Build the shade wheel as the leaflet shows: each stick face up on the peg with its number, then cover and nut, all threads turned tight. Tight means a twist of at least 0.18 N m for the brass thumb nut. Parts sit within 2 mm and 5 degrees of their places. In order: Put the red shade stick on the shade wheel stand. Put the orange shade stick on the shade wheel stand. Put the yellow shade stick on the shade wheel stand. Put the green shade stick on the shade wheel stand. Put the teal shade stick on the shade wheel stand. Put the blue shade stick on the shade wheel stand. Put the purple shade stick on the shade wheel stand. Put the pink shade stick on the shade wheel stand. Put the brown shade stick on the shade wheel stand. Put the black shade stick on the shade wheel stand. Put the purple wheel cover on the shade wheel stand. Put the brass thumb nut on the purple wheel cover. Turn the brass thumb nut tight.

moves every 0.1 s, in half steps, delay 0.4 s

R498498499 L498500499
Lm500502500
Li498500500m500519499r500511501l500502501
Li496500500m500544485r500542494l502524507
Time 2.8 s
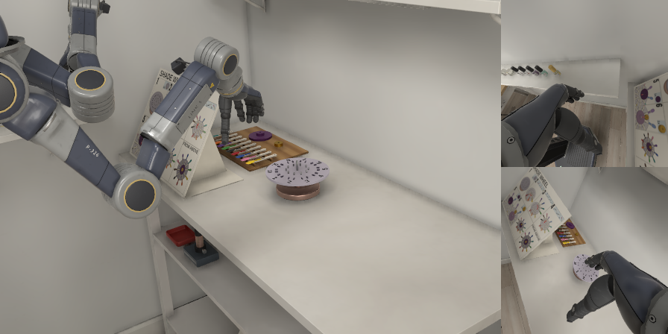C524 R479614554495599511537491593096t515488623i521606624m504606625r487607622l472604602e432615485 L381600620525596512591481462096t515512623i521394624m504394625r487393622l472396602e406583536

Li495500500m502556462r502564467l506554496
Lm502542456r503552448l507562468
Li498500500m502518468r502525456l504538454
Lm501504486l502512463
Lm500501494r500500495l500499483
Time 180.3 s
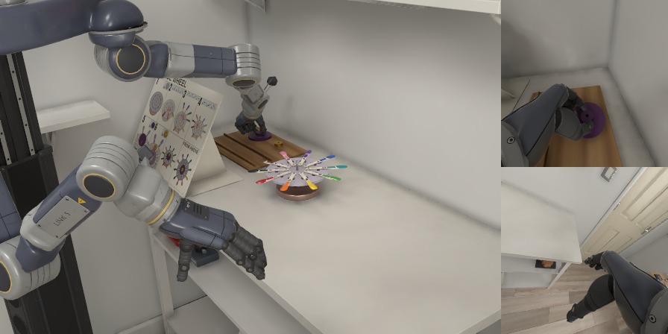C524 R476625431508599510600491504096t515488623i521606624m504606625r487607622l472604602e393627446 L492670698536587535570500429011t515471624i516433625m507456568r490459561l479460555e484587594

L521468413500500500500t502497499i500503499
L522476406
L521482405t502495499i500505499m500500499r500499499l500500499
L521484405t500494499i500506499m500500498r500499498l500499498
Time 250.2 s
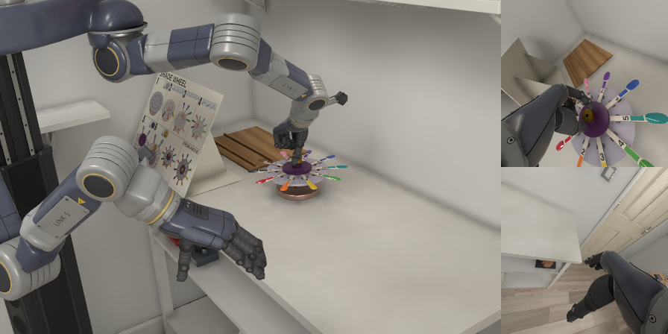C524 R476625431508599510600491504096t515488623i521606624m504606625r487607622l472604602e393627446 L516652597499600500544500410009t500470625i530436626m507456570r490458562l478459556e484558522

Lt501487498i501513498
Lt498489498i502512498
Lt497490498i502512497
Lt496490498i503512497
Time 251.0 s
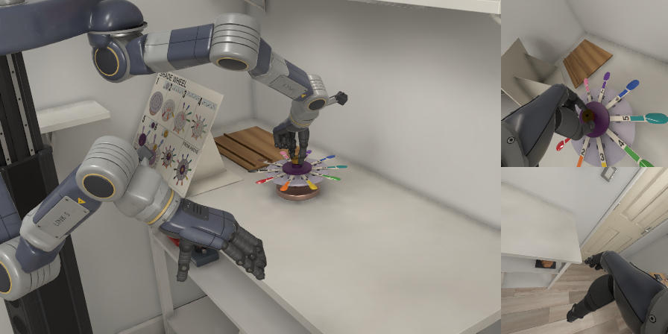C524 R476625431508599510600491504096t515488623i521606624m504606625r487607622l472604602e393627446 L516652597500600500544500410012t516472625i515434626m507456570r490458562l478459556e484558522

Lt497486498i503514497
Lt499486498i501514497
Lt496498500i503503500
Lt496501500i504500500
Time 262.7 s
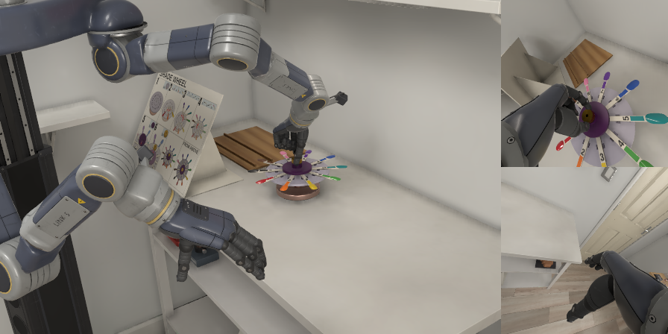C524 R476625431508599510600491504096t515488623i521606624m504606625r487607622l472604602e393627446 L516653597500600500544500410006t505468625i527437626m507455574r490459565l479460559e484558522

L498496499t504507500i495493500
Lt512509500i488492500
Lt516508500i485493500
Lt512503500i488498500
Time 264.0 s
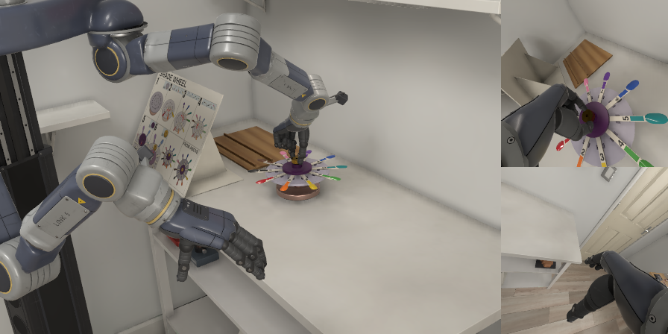C524 R476625431508599510600491504096t515488623i521606624m504606625r487607622l472604602e393627446 L516652597500600500544500410012t514471624i516434625m507455574r490459565l479460559e484558522

Lt497488498i503512497
Lt498489498i503512497
hold
Lt496501500i503500500
Lt496504500i503497500
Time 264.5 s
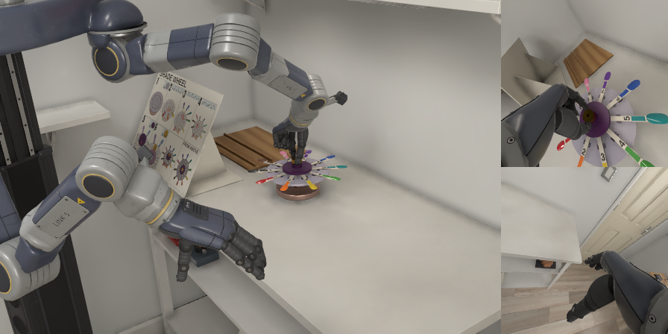C524 R475625431508599510600491504096t515488623i521606624m504606625r487607622l472604602e393627446 L516652597499600500544500410010t509470624i520434625m507455574r490459565l479460559e484558522

Lt497505500i502496500
Lt501505500i498496500
Lt506505500i493496500
Lt510504500i490497500
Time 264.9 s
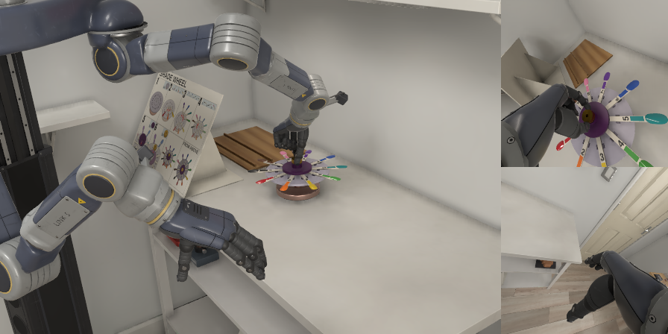C524 R476625431508599510600491504096t515488623i521606624m504606625r487607622l472604602e393627446 L516652597500600500544500410010t505470625i525434626m507455574r490459565l479460559e484558522

Lt509501500i492499500
Lt506497499i496503499
Lt503491499i499509499
Lt501487498i500513498
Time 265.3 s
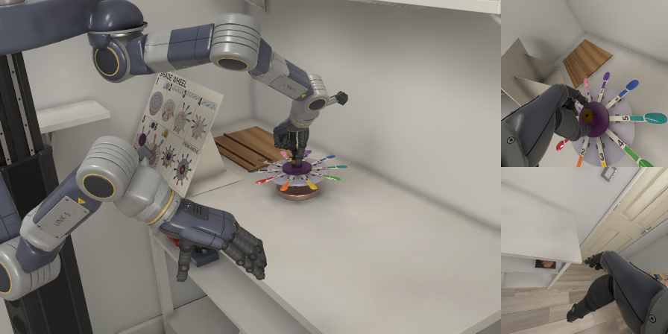C524 R476625431508599510600491504096t515488623i521606624m504606625r487607622l472604602e393627446 L516652597500600500543500410017t507475625i522430626m507455574r490459565l479460559e484558522

Lt498489498i501511498
hold
Li502510498
hold
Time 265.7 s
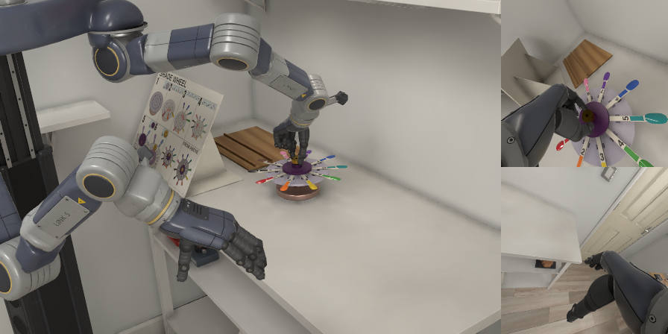C524 R476625431508599510600491504096t515488623i521606624m504606625r487607622l472604602e393627446 L516652597500600500543500410013t515472624i516433625m507455574r490459565l479460559e484558522

Lt498490498i502510498
Li503510497
Lt497490498
Li503511497
hold
Lt500491498i501509498
Lt500497499i501503499
Lt499504500i501497500
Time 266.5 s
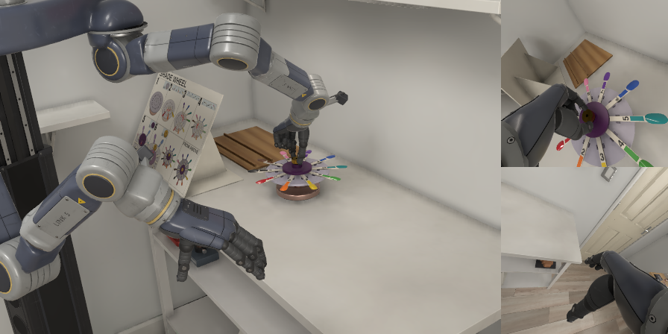C524 R476625431508599510600491504096t515488623i521606624m504606625r487607622l472604602e393627446 L516652597500600500544500410011t513471625i517434625m507455574r490459565l479460559e484558522

Lt498506500i501495500
Lt500505500i500496500
Lt502503500i498498500
Lt504501500i496499500
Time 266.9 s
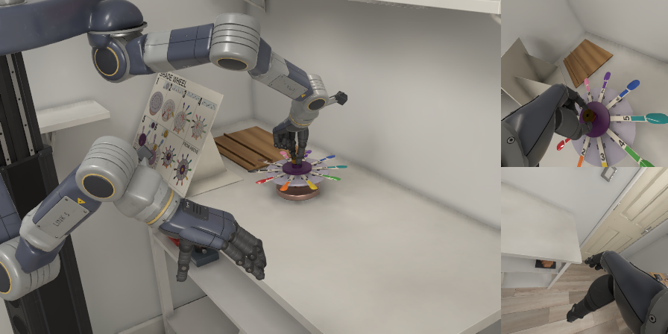C524 R476625431508599510600491504096t515488623i521606624m504606625r487607622l472604602e393627446 L516652597499600500544500410012t511472624i519433626m507455574r490459565l479460559e484558522

Lt504501500
Lt499500500i500501500
Lt501501500i499500500m499501500
Lt501501500r500501501l500501501
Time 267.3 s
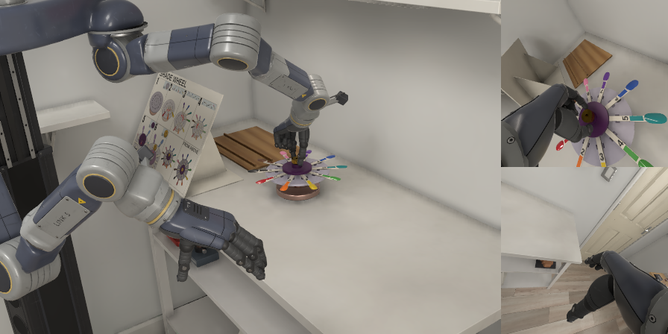C524 R476625431508599510600491504096t515488623i521606624m504606625r487607622l472604602e393627446 L516652597500600500543500410019t511476624i518429626m507455574r490459565l479460559e484558522

hold
Lt501503501i500496501m500501504
Lt501511502i502487502m499497519
Lt500523501i504476501m498477542
Lt501528499i505477500m499453546
Li505482498m501442531
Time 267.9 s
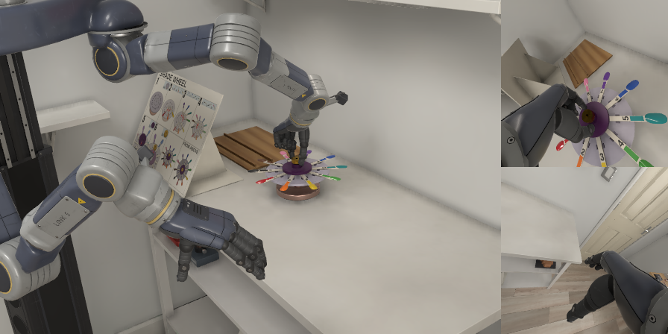C524 R476625431508599510600491504096t515488623i521606624m504606625r487607622l472604602e393627446 L516652597500600500543500410020t514478624i515429626m506456574r490460566l479461560e484558522

Lt500512498i505488497m502457510
Lt500507498
hold
hold
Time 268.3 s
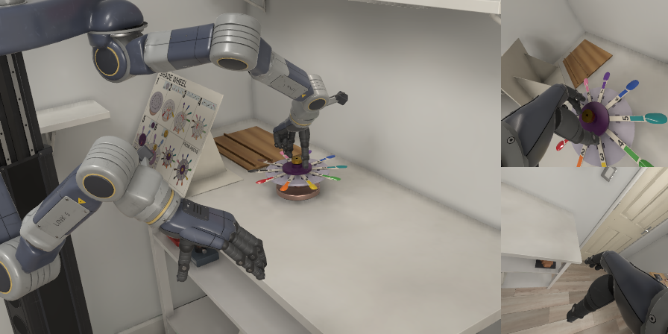C524 R476625431508599510600491504096t515488623i521606624m504606625r487607622l472604602e393627446 L516652597500600500543500410073t515503625i520403627m504426622r490460566l479461560e484558522

L497498500500494500500t500493501i500504501m500503500
L497498500500486500500t500484501i500512501m500511500
L496500502500478500500t500484501i500512501m500511500
L497500500500474500500t500488500i500511500m500511500
